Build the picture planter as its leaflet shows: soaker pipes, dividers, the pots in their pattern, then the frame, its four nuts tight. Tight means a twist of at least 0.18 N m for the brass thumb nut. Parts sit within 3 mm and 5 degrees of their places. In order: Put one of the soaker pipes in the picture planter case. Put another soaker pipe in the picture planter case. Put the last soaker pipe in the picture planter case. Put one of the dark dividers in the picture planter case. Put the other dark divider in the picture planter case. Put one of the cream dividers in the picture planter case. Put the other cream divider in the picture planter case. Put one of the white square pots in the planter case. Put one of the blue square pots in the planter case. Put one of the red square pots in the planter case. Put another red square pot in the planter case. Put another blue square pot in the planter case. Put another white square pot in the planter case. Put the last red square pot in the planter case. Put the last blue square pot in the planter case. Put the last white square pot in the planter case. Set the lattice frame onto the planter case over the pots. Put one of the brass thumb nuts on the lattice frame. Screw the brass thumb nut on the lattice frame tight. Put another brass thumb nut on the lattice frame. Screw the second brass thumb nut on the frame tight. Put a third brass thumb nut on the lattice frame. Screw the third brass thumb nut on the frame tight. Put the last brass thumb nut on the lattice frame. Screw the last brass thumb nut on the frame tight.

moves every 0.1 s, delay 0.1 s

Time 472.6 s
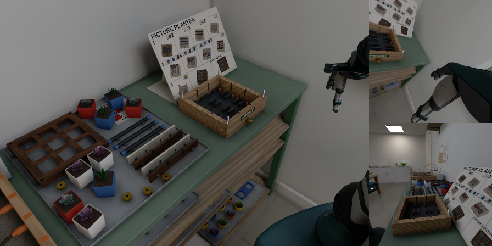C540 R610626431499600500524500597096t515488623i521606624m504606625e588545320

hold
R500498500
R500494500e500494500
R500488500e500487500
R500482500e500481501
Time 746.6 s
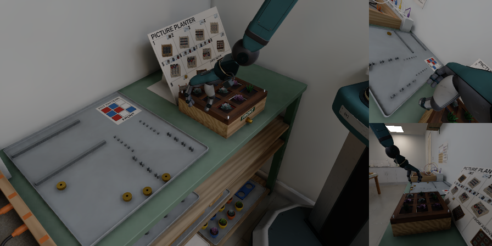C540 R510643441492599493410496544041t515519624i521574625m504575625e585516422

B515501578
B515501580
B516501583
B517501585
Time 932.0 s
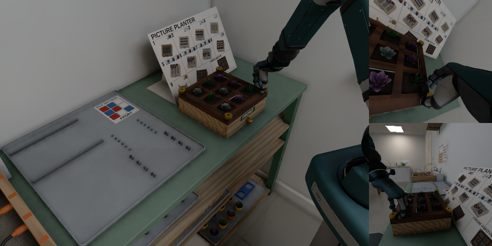C540 R573655488502600500487500599030t516524625i524569625m506569625e585533405

R502501499502492494500t498499500
R502501500502489492500
R503500499502488491500t498499500
R503500499502488491500
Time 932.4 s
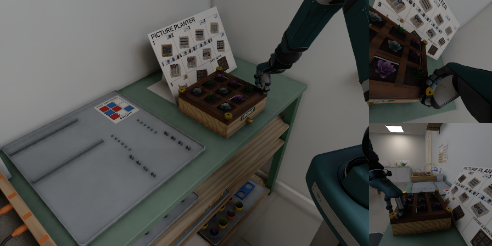C540 R575655487510599503476499597029t516525624i524569625m506569625e585532405

R502500500502490492500
R502500500502493494500
R501500499501496497500
hold
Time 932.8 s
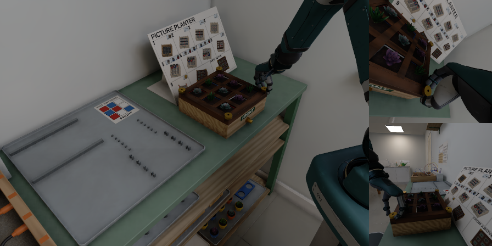C540 R576655487521597509462500592030t515525624i524569625m506569625e585532405

hold
hold
Rt500505500i500496500m500495500
hold
Ri500496500m500495500
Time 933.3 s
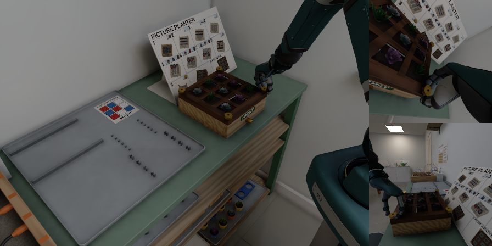C540 R576655486521597509462500592026t515526624i524568625m506567626e585532405

Rt500504500i500495500m500499500
Rt500504499i500498500m500497499
Rt501516495i499493498m500491496
Rt503527489i498487495m499486493
Rt503530488i498485495m499484493
Rt504530488i498485495m499484493
Rt503523492i498489497m500487496
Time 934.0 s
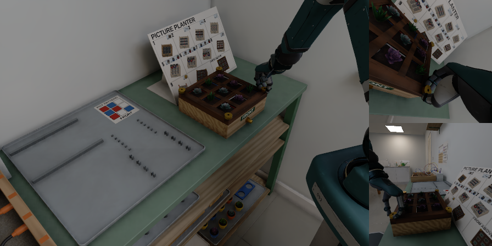C540 R576655486521597509462500592017t515531624i524564625m506563625e585532405

Rt503520493i498490497m500489496
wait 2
R501500501499503502500
R502500501498507505500
R502500501498511508500
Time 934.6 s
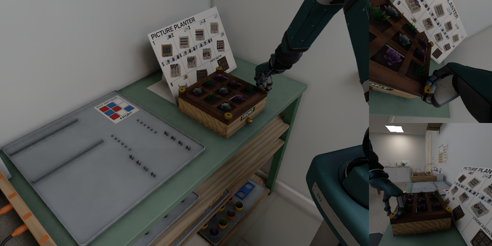C540 R576655487519598507464500593018t515531624i524564625m506564625e585532405

R503501501497513509500t503524491i498489497m499487495
R503500501497514510500t504527489i498487496m499486494
R503500501498514510500t506530487i497486495m499484493
R503500501499514510500
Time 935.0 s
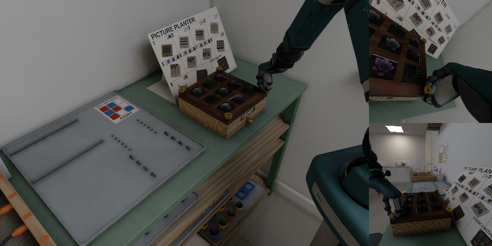C540 R576655487507600501482500598017t512531624i524563625m506564625e586532405

R504500501499515510500
R504501501499515510500
R504501500500514510500
R504501500501514510500t510530487i498486495
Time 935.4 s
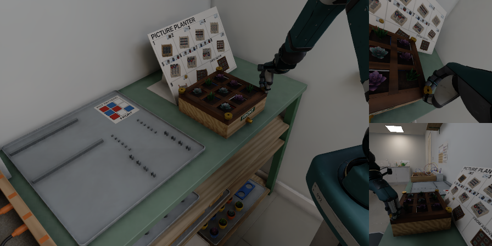C540 R576655487491600500505500600017t511531624i523563625m506563625e587532405

R504501500501514510500
R503501500502514511500
R502500500502514510500
R502500500502512509500
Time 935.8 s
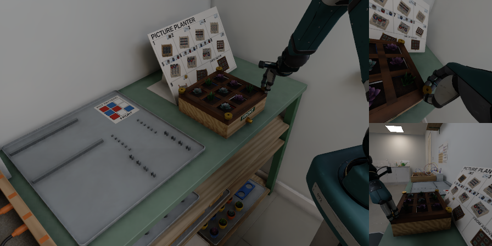C540 R577655486477597506524500597016t510532623i524564625m505562625e588532405

R502501500502509507500
R501501501502506504500t513529488i497484494m500487494
R501500501
hold
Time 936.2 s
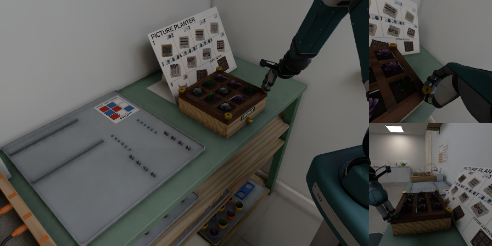C540 R577655486471595510533500595015t510532623i525564625m505562625e588532405

hold
Rt508515495i498492497m500493497
Rt499500500i499500500m500499500
Rt500498500i500502500m500502500
R500501501500500500500t500496500i500504500m500504500
R500501500t503494500i500506500m500506500
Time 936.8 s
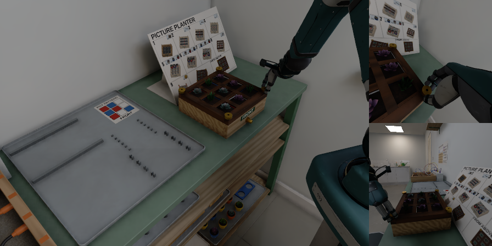C540 R577655487471595510533500594019t509530623i524565625m505563625e588532405

Rt505494500m500507500
Rt506496501i499502500m501504500
Rt503499501
Rm501500501
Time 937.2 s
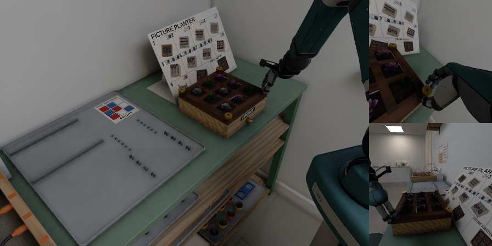C540 R577655487471595510533500594032t514523624i524570625m506570625e588532405

Ri500499500
Rt501501500
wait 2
R499499501499492494500
R498499501498484487500
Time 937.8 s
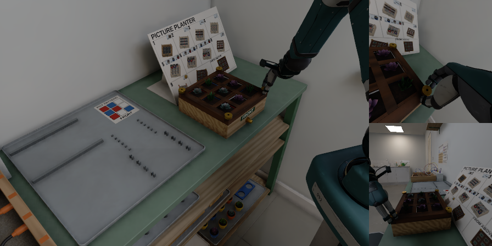C540 R577655487472596509532500595030t515524624i524569625m507570626e588532405

R496499501498477482500
R495499501498472479500
R495499500500470478500
R496500499502471479500
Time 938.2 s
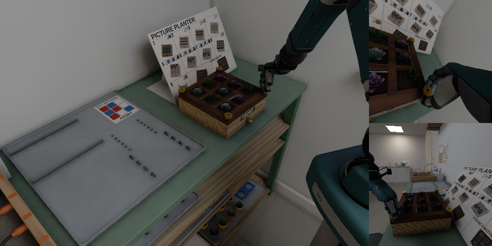C540 R576655487497600501497498600030t515524624i524569625m507569626e587532405

R497500499503474481500
R497500499503479485500
R498500499502488491500
hold
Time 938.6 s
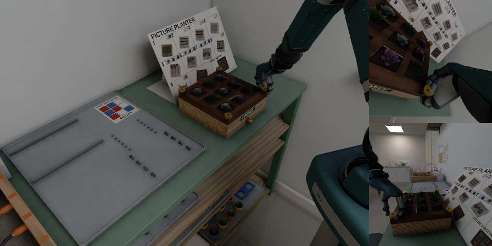C540 R576655487520598508463500593030t515524624i524569625m507569626e585532405

hold
Rt500505500i500496500m500494500
hold
Ri500495500m500494499
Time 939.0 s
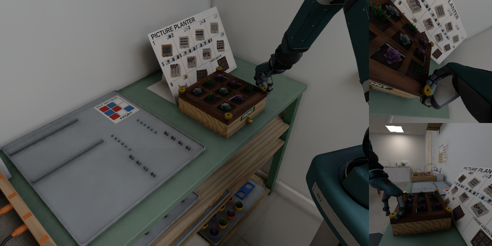C540 R576655487521597509462500592026t515526624i524568625m507567626e585532405

Rt500504500i500495500m500499499
Rt500499500i500495500
Rt501511497i499495499m499494498
Rt502522492i498490496m499488495
Rt503532487i498485494m499484493
Rt502527489i498487495m500487494
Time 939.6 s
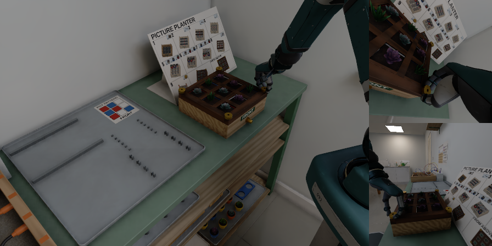C540 R576655487521597509462500592018t516530624i524564625m506563625e585532405

Rt501521493i498490497m500489496
Rt502523491i498488496m500488495
Rt502527490i498487496m499486495
Rt501521493i498490497m499489496
Rt502525490i498487496m499487495
R500500500499503502500t502524491i498488496m500488495
R500500500498507505500t501521493i498489497m500490496
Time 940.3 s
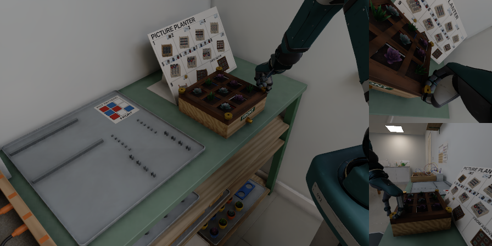C540 R576655487520598508463500593018t516531624i524564625m506563625e585532405

R501500501497511508500
R501500501497513509500i498490497
R502501501498513509500t503521493
R502501500498514509500t505524491i498489496m500488495
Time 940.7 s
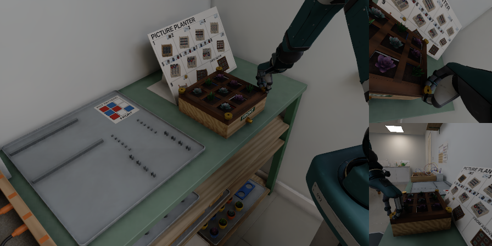C540 R576655487510599502477500597018t513530624i524563625m506563625e585532405

R502500500498514510500t506527489i498487495m500487494
R503500500499515510500t507530488i497486495m500485494
R503500500500514510500t508530488
R503500500500514510500t510529488m499484493
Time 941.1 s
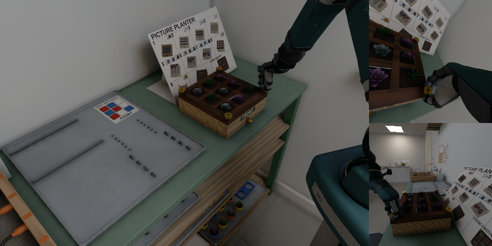C540 R576655487496600500497500600017t510531623i524562625m507564625e586532405

R504501499501514510500
R504501499501515510500
R503501499501514511500t513530488
R502501499502514510500
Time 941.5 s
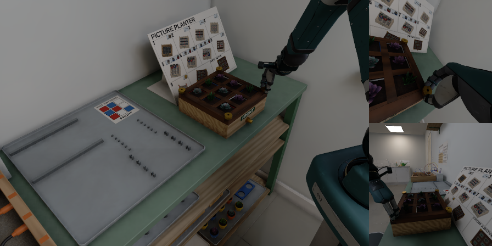C540 R576655487482598503517500598017t509532623i524563625m508564625e587532405

R502501499502512509500
R502501499502509507500t515529488
R502501499501505504500
Rt516530488i498486495
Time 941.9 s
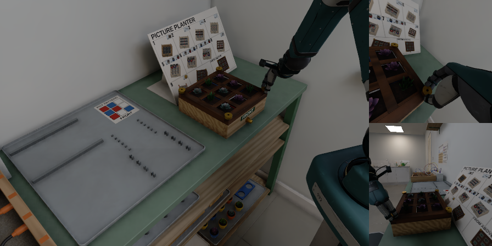C540 R577655487472595510532500595016t509532623i524563625m507563625e588532405

R500501500500501501500
Rt516529488i497484494
hold
hold
R499500500t517529487
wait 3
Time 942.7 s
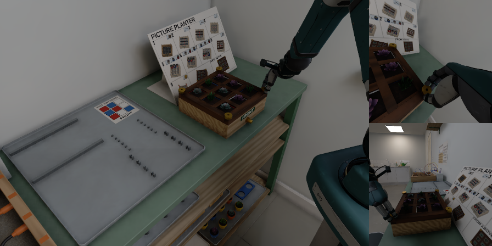C540 R577655486471595510533500594016t511533623i524564625m507562625e588532405

Rt511518494i498489496m499491496
Rt502503500i500498500m500498500
Rt500498500i500502500m500502500
Rt500496500i500504500m500503500
Rt502494500i499506500m500505500
Rt505493501i499505500m500505500
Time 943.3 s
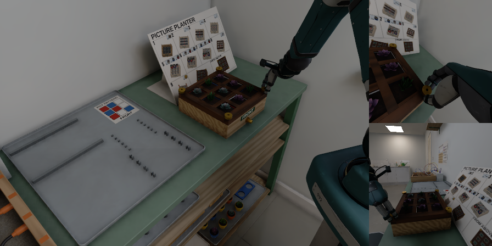C540 R577655486471595510533500594021t509530623i524566626m507565625e588532405

Rt505495501i500501500m500505500
Rt503498501i500499500m500502500
R501500500
Rt501501500m500499500
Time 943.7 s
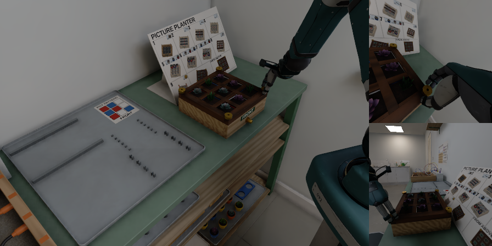C540 R577655486471595510533500594031t514524624i524569626m507570625e588532405

hold
Rt501500500
hold
R499495500
R499483500
R495473498500498499500
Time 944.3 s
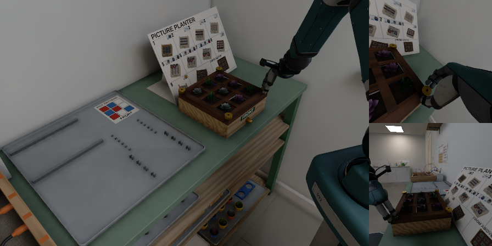C540 R577652487471595510533500594030t515524624i524569626m507569625e588530404

R485473492500493497500
R473479486499488495500
R465490481499485493500
R461497479499483493500
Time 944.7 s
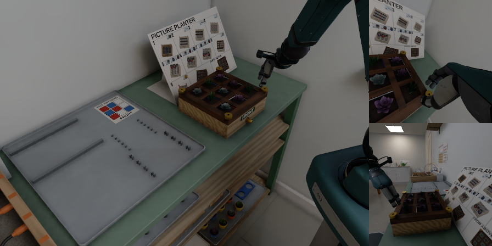C540 R569644482475597506522499598030t515524624i524569626m507569625e586524398

R460500479500483493500
R460500479500483493500
R460500479500483493500
R460500479500482493500
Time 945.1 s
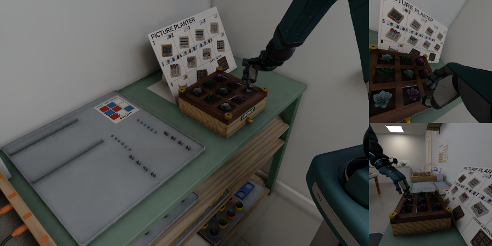C540 R554644473485599502497498600030t515524624i524569626m507569625e579522394

R460501479500482493500
R460501479500482494500
R460501479501483494500
R464506480501484495500
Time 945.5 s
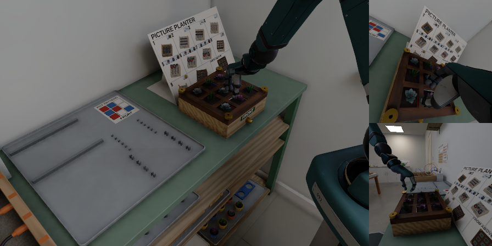C540 R539644465495600499471499596030t515524624i524569626m507569625e573521391

R474517485501488496500
R484525492500493498500
R492525497
R497519498
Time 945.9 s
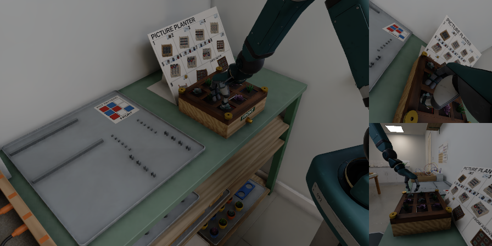C540 R530653460500600500457500590030t515524624i524569626m507569625e565525393

hold
hold
R500500500
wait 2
R502500499500500500500
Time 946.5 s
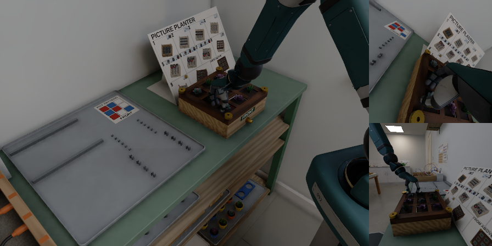C540 R530655460500600500457500590030t515524624i524569626m507569625e565527395

R503501498
R504501498
R504501498500501500500
R503500499
